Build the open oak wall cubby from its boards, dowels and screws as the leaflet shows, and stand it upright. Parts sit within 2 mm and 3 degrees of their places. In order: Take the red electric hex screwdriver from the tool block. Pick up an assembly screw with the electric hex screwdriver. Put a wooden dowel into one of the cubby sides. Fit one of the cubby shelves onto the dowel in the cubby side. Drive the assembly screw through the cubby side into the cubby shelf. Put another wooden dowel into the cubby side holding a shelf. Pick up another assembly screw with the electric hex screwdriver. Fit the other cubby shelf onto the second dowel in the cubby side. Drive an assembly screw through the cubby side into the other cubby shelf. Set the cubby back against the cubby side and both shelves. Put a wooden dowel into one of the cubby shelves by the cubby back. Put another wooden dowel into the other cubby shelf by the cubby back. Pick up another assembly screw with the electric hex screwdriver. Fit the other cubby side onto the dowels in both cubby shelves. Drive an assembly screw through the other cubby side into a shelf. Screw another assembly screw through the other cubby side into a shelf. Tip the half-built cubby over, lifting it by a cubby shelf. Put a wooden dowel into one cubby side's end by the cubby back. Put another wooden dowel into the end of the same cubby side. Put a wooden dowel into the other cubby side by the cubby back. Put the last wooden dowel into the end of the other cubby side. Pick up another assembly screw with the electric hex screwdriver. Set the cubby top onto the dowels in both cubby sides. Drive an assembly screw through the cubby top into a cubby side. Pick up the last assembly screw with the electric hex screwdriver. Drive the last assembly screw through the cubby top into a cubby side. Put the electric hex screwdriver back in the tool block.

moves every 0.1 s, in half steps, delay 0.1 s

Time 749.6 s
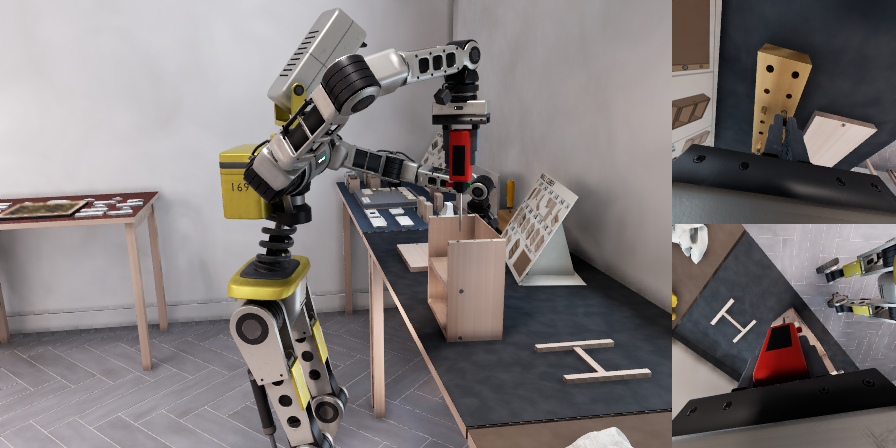C515 R560556562501600499408501539042e503512518 L596644696497596529401500490006e534581711

L489462467495528503500
L487462460493532505500
L485460456493536505500
L487458457493536502500
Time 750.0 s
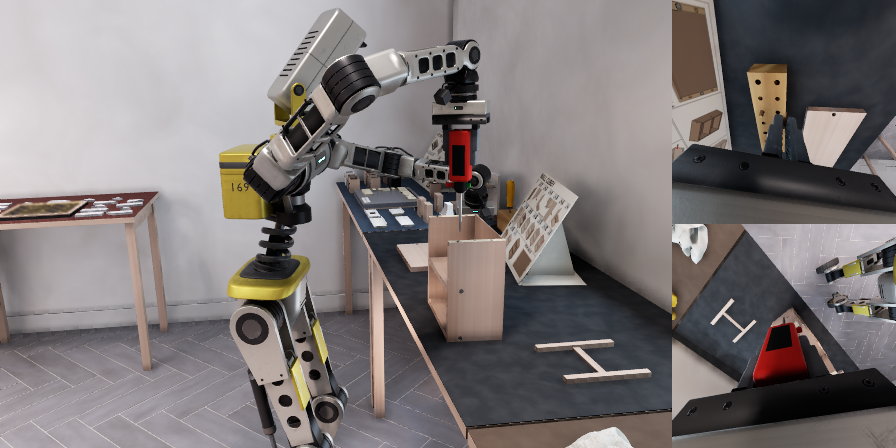C515 R560556562501600499408501539042e503512518 L594636689500597525401497513006e533578714

L485458456493534502500
L484456454495536503500
L485454453495536503500
L485454453493536502500
